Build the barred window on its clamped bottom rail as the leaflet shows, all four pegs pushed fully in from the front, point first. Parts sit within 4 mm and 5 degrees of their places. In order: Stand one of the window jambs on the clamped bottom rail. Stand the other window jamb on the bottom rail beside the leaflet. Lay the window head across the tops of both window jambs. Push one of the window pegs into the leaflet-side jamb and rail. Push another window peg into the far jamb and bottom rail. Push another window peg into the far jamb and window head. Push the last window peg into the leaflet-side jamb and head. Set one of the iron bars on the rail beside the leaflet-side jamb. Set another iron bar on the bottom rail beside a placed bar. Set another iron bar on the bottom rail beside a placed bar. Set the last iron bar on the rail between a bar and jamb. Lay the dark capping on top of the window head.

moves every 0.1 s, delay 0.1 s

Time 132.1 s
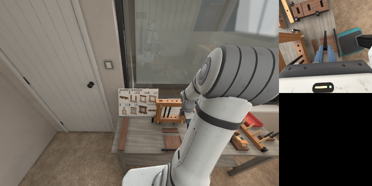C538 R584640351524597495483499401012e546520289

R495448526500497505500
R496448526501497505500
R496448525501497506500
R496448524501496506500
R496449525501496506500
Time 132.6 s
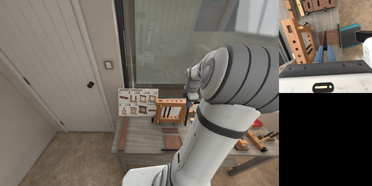C538 R581614365513599497489498401012e544519285

R496449525501497506500
R496449525501497506500
R496450526501497506500
R497458532501497505500
R497469538501498504500
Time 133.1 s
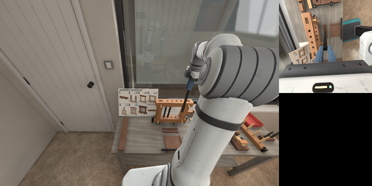C538 R579588378501600498496498400012e546521291

R499486544
R500498543
R500503528
R500501510
hold
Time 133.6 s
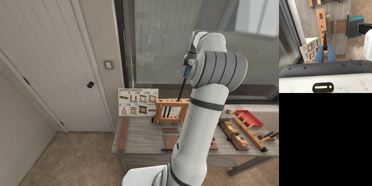C538 R578581396497600498498498400012e551528308

hold
hold
hold
R500500504500500501500
R500501508
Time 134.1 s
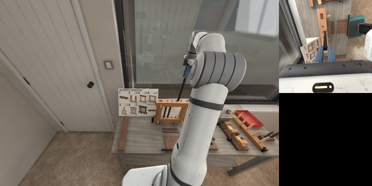C538 R578581397498600499498499400012e551528308

R500503510500500501500
R499503507500499501500
R499501502
hold
hold
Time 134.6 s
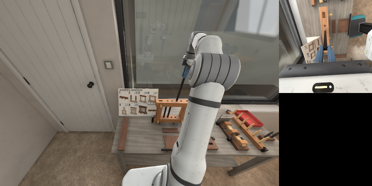C538 R578583400496600499499499400012e552529312

hold
R500499500
R501501500
R501502500
R501503499
R500504499
R500504499
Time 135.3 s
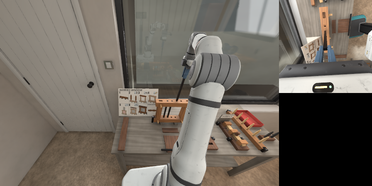C538 R578584400496600499499499400012e552529312

R500503500
R500502500
hold
hold
hold
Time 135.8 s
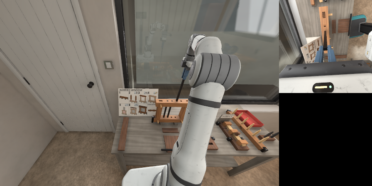C538 R578586400496600499499499400012e552529312

R500510499500501500500
R499522499
R499537499
R499544499
R500550499
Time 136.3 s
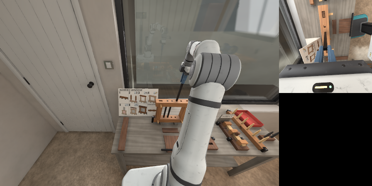C538 R578596400496600499498499400012e552529311

R500550500
R500551500
R500551500
R500550500
R500548500
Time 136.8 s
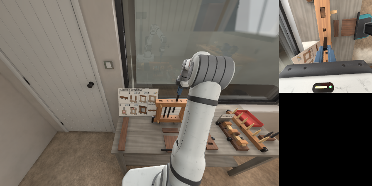C538 R578623400496600499497499400012e553532316

R500537499
R499524499
R500513500
R500509500
R500505500
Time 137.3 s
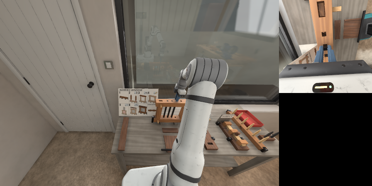C538 R578638400496600499497499400012e555536321

hold
hold
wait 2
R500499500500500500516
hold
hold
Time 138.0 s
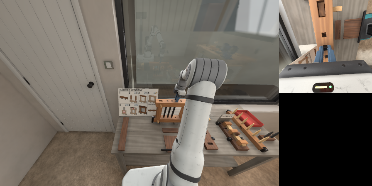C538 R578639400496600499497499400012e555536322

hold
hold
hold
R500498499
R499487496
